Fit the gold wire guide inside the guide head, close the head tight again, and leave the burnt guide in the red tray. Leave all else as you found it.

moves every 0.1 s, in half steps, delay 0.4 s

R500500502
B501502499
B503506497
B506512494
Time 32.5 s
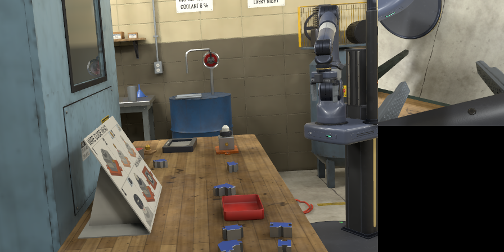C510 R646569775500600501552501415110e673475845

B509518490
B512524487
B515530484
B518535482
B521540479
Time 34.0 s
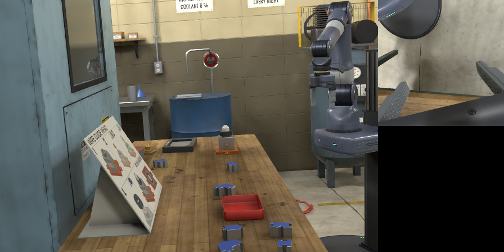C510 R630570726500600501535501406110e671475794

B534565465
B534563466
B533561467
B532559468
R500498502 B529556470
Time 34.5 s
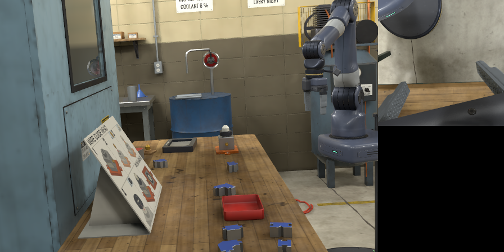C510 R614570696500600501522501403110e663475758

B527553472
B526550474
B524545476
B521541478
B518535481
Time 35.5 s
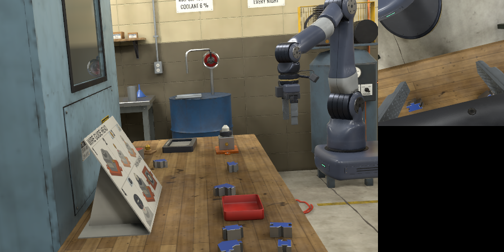C510 R581569653500600501502501400110e641475702

hold
hold
hold
hold
hold
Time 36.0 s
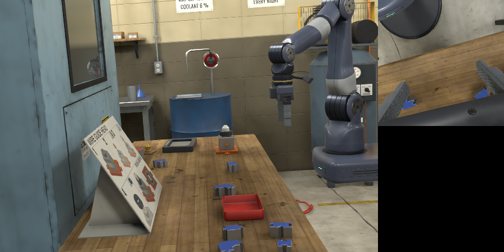C510 R576569647500600501499501400110e636475693

hold
R496500518500516500500
R491500535498532500500
R484502561498540500500
R480504580500546500500
R477504594500552500500
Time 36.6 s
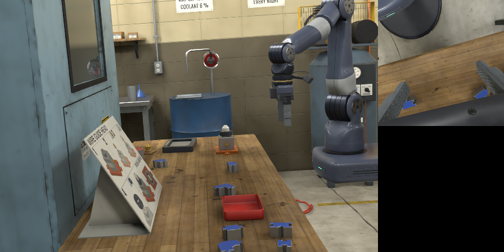C510 R576569647500600501499501400110e636475693

R474502602500556500500
R474504606502560500500
R474504606502562500500
R472504606502566500500
R472506606502570500500
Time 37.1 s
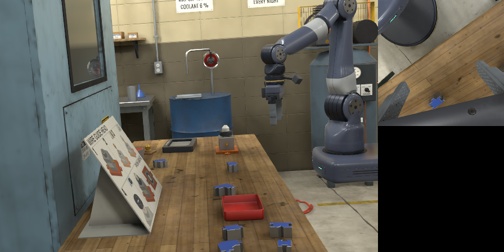C510 R571570664500600499462499408110e639474696

R472506606502572500500
R474504606502574500500
R474504606502574500500
R472506606502576500470
R472506604502576500500
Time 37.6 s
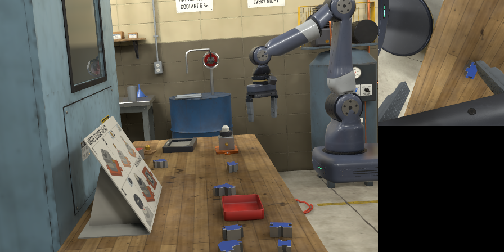C510 R564572691500600499416500445110e638475697

R474506604502578500500
R474506604502576500500
R472506606502576500500
R472504606502576500500
R474504606502576500500
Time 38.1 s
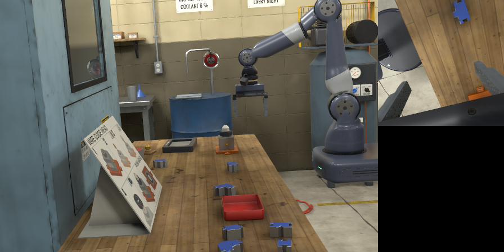C510 R556573719500600499401500513100e628476701

R474506604500572500500
R472506604500570500500
R474506604502568500500
R474506602502564500500
R474506602502560500500
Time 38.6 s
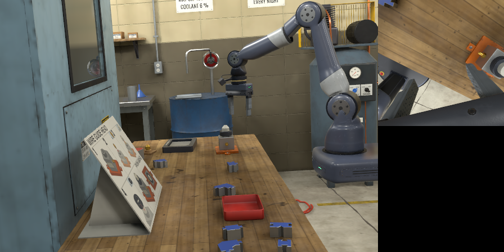C510 R548574747500600500434500575080e615480712

R474508600500556500500
R477518590500552500500
R480528576502548500500
R490534545502542500500
R496534516502536500500
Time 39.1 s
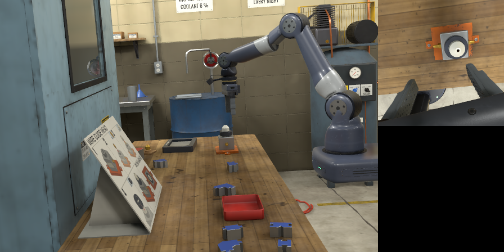C510 R540576775500600500490500600080e603489727

R500520500502522500500
hold
hold
hold
hold
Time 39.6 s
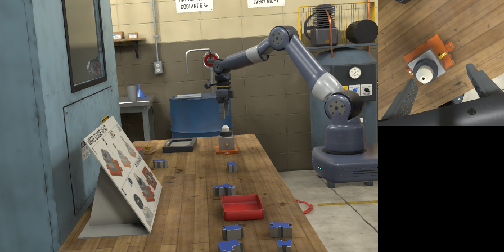C510 R536583791500600500533500594080e596499739

hold
R502498498
hold
R502498498
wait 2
R501500486500500502492
R501504472
R498508460
R496516455
R499532466
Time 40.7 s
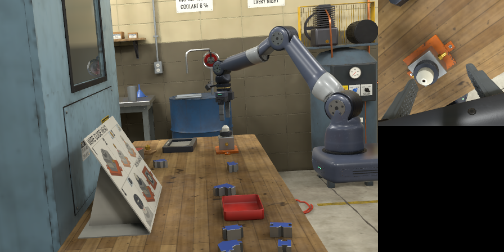C510 R536584791500600500536499593080e596499739

R502546482498502500500
R501550494
R500546498500500500500
R502536498
R502524500
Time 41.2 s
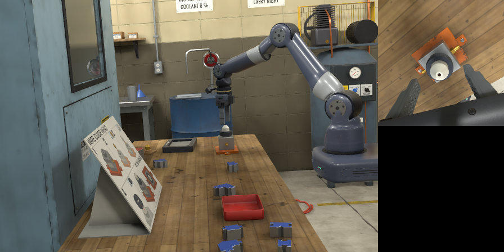C510 R535588782500600500536500593072e596496734

R502512500
hold
hold
R502498498500500500460
R502498498500500500460
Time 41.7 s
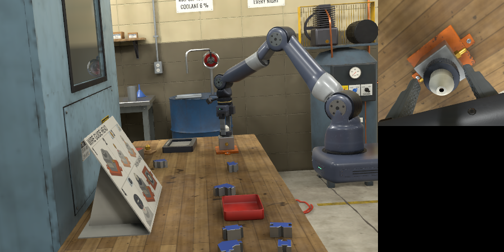C510 R535599781500600500536500593072e593499737

R500498500500500500460
R500498500500500500460
R500498498500500500460
R500498498500500500490
R500498498500500500490
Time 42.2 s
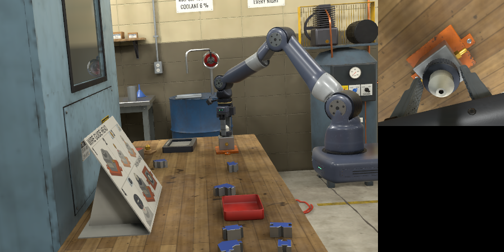C510 R535600781500600500536500593058e593500737

R500498498500500500490
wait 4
R500498498500468500500
R500498498500432500500
R500498496500408500500
R500498496500394500500
R500498496500386500500
R500498496500386500500
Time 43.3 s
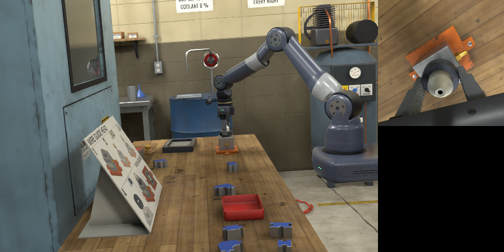C510 R535600782500600500521500598053e593500737

R501498494500388500500
R501498494500388500500
R501498494500390500500
R503498492500388500500
R503498492500388500500
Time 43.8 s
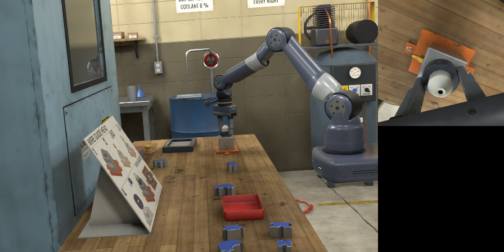C510 R535600782500600500430500571053e593500737

R503498492500388500500
R505498492500388500500
R505498492500386500500
R505498492500388500500
R507498493500388500500
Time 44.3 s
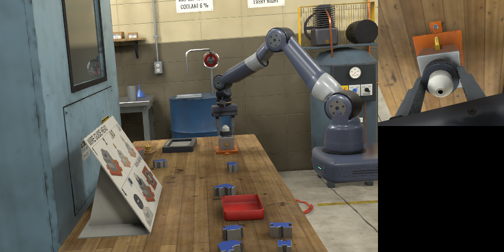C510 R535600782500600500403500477053e592500737

R507498493500388500500
R507498495500388500500
R507498495500388500500
R506498497500388500500
R506498497500388500500
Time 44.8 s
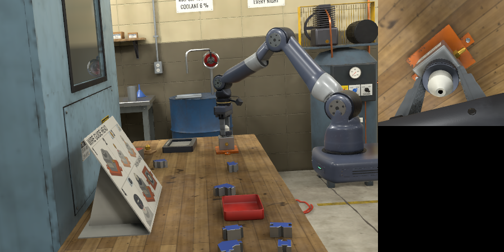C510 R534600782500600500471500404053e592500737

R506498497502388500500
R506498499502388500500
R506498499502388500500
R506498499502388500500
R504498500502386500500
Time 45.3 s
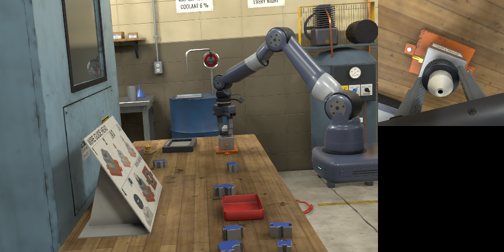C510 R534599781500600500568500426053e593500737

R504498500502388500500
R504498500502398502500
R502498500502434502500
hold
hold
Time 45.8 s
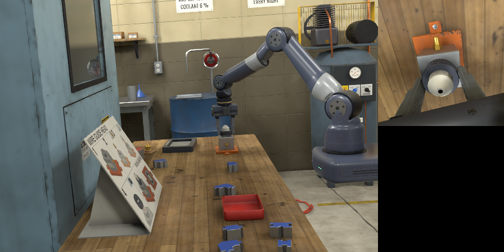C510 R535599781500600500598500522053e593500737

hold
R502498500500500502511
hold
hold
hold
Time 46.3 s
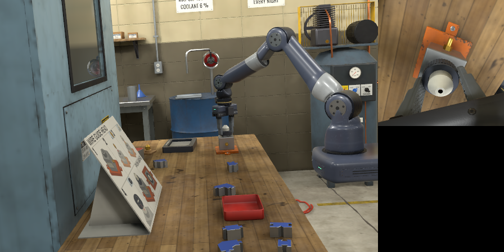C510 R535599781500600500582500558053e593500737

R500500498502524500500
R500500498500568500500
R502498498500598500500
R502498500500608500500
R502498500500608500500
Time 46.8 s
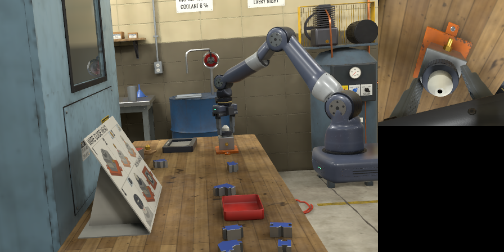C510 R535599781500600500583500556064e593499737

R502500498498608500500
R502500498498610500500
R500500500500610500500
R500498500500608500500
R502498498500610500500
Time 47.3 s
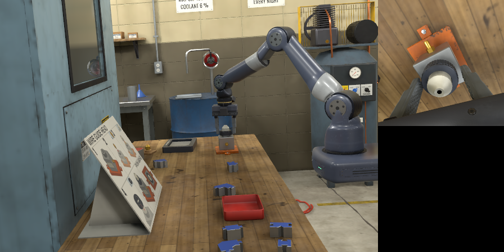C510 R535599781500600500595500469064e593499736

R502498498500610500500
R502498498500608500500
R500498500498608500500
R502500500498608500500
R502500500500608500500
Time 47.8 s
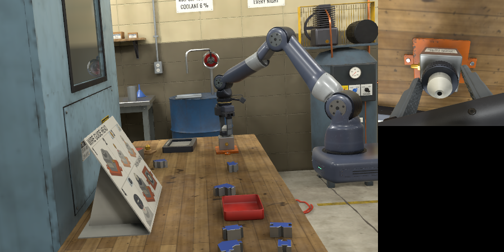C510 R535599781500600500523500403064e593499737

R502498498500608500500
R500498498500610500500
R500498500500610500500
R500498500500608500500
R502498500500608500500
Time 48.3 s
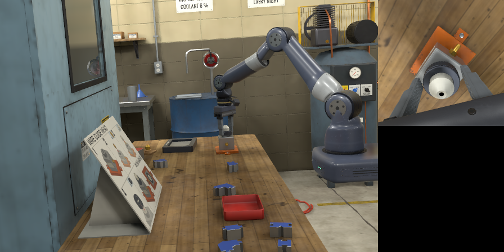C510 R535599781500600500429500429064e593500737

R502500498500608500500
R502500498500610502500
R500498500500610502500
R502498500500608500500
R502500498500608500500
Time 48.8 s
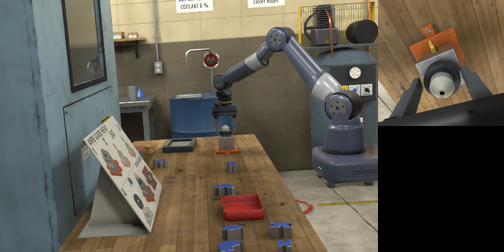C510 R535599781501600500403501523064e593500737

R502500498500610500500
R500498500500610500500
R500498500500608500500
R502498498500584500500
R502498498500540500500
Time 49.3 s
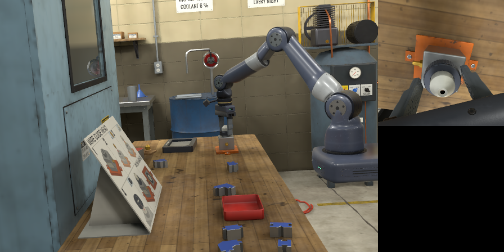C510 R535600781500600500469500595064e593499737

hold
hold
R502500500500500500460
R502500500500500500460
R502498500500500500460
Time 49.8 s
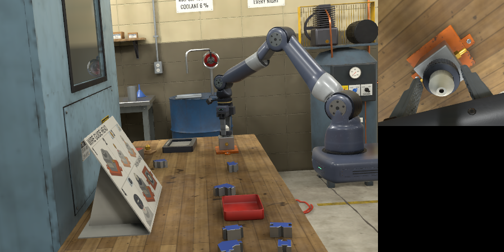C510 R535599781500600500536500593064e593499737

R500498498500500500490
R500498498500476500490
R500498498500432500490
R500498498500402500500
R500498496500390500500
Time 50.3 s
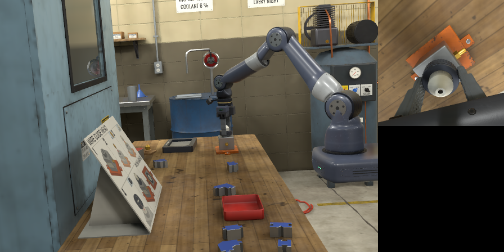C510 R535599781500600500537500593053e593499737

R500498496500390500500
R500498496500390500500
R501498494500390500500
R501498494500390500500
R503498494498390500500
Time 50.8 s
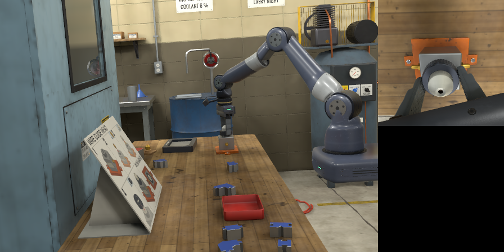C510 R535599782500600500465500594053e593500737

R503498494498388500500
R503498494500388500500
R503498494500390500500
R505498494500390500500
R505498494500388500500
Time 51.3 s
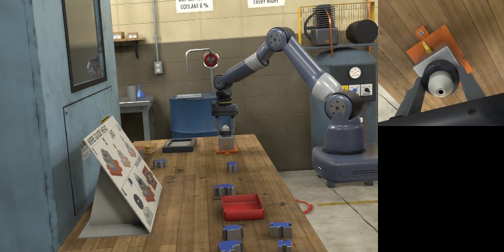C510 R535599782500600500402500520053e593500737

R505498494500390498500
R505498494500390498500
R505498494500390498500
R507498495500388498500
R507498495502388498500
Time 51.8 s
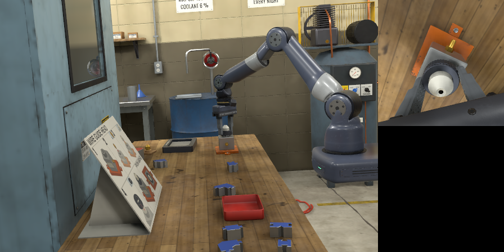C510 R535599782500600500432500427053e593499737

R506498497502390498500
R506498497502390500500
R506498497502390500500
R504498496502390500500
R504498496502392500500
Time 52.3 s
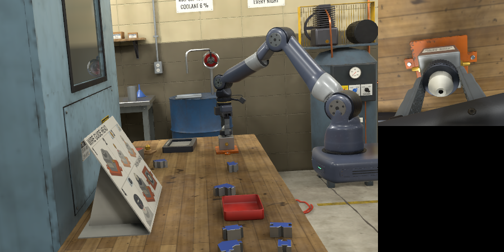C510 R535599782500600500527500404053e593500737

R504498498502390500500
R504498498502390502500
R504498498502388502500
R504498498502390502500
R502498498500414502500
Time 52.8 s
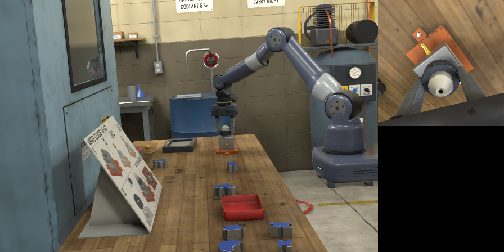C510 R535599781500600500596499471053e593500737

R502498498500456502500
hold
hold
R502498498500500502511
hold
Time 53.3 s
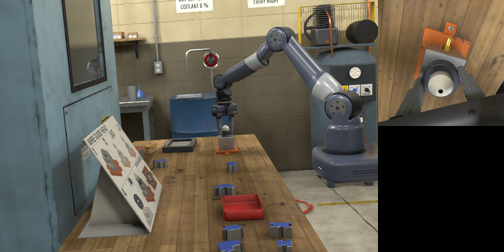C510 R535599781500600500583500556053e593500737

hold
hold
R502498498500508500500
R502498498500546500500
R502498500500586500500
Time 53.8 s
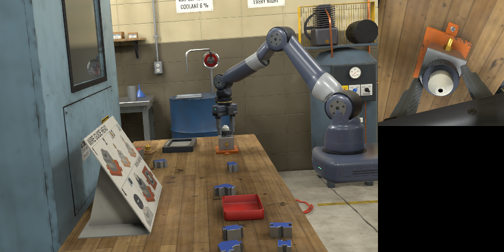C510 R535599781500600500582500558064e593499736

R500500500500604500500
R500500500498608500500
R502498498498608500500
R502498500500608500500
R502498500500608500500
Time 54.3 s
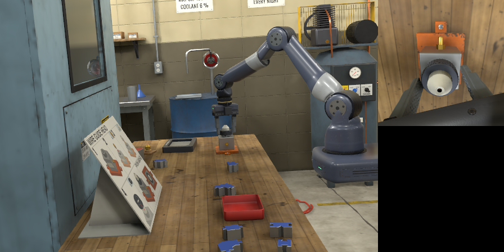C510 R535599781500600500598500518064e593499736

R500500498500610500500
R502500498500608500500
R502498498500608500500
R502498500500608500500
R500498500498610500500
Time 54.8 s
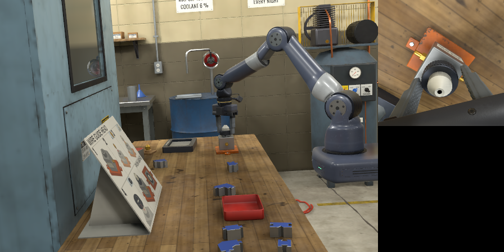C510 R535599781500600500567500426064e593499737

R500500500498610500500
R502498500500608500500
R502498498500608500500
R500498498500608500500
R500500500500608500500
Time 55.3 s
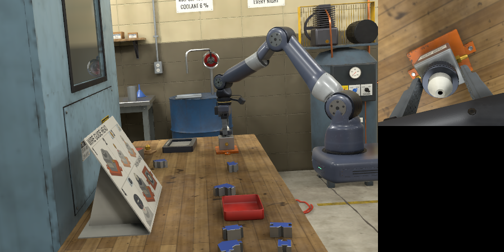C510 R535599781500600500472500404064e593499737

R502498500500608500500
R502498498500608500500
R502498498500608500500
R500500500500608502500
R500498500500610502500
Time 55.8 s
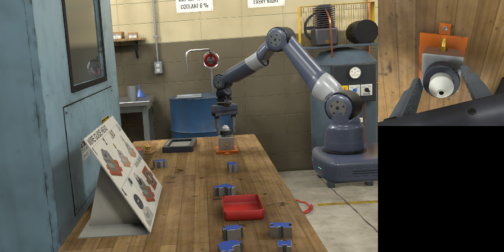C510 R535599781501600500404501473064e593500737

R502498500500610500500
R502498498500610500500
R502500498500608500500
R502500498500606500500
R502500500500608500500
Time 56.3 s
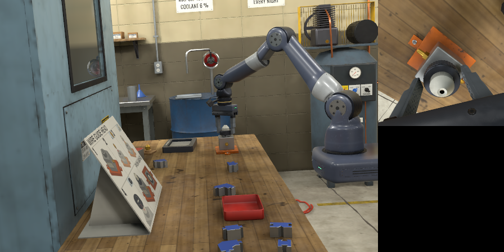C510 R535599781500600500427500568064e593499737

R500498500500602500500
R500498500500562500500
R502498498500522500500
hold
R502498500500500500460
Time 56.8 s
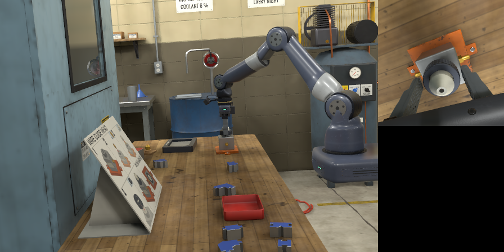C510 R535599781500600500519500598064e593499737

R500500500500498500460
R500500498500500500460
R500498498500500502460
R500498498500492502490
R500498498500454500490
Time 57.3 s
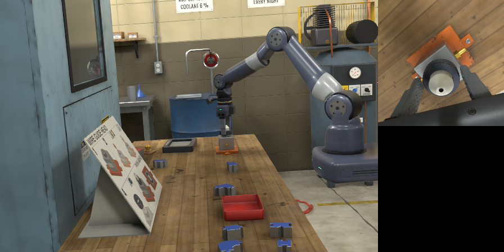C510 R535599781500600500537500593058e593499737

R500498498500414500490
R500498498500394500500
R500498496500390500500
R500498496500390500500
R500498496500390500500
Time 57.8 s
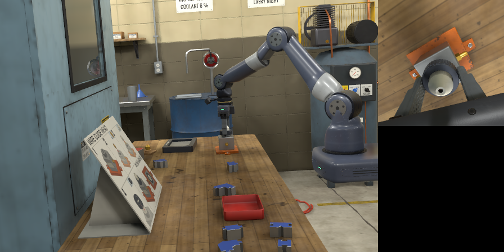C510 R535599782500600500515500599053e593499737

R500498496500390500500
R501498494500390500500
R503498494500390500500
R503498494500388500500
R503498494500390500500
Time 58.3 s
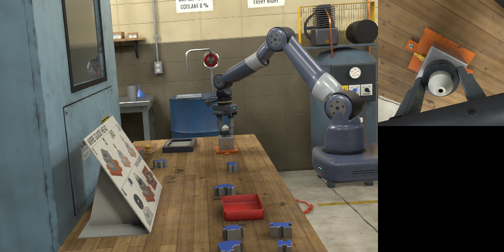C510 R535599782500600500424500565053e593499737

R503498494498390500500
R503498494498390500500
R505498494500390500500
R505498494500392500500
R505498494500390498500
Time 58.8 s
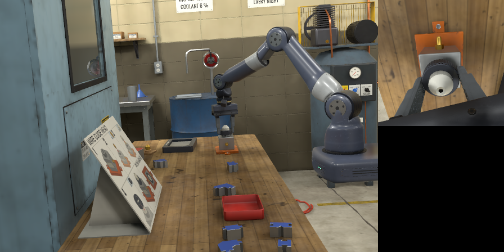C510 R535599782500600501405500469053e593499737

R505498494500390498500
R504498496500392498500
R506498497500390498500
R506498497502388498500
R504498496502388500500
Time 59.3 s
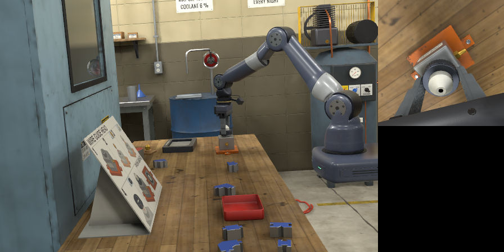C510 R534599782499600500476500403053e593499737

R504498496502390500500
R504498498502390500500
R504498498502390500500
R504498498500390500500
R504498498500390500500
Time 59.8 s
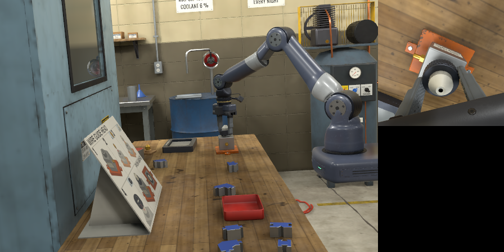C510 R535599781500600500570500429053e593499737

R504498498500390502500
R502498498500398502500
R502498498500436500500
R502498498500476500500
hold
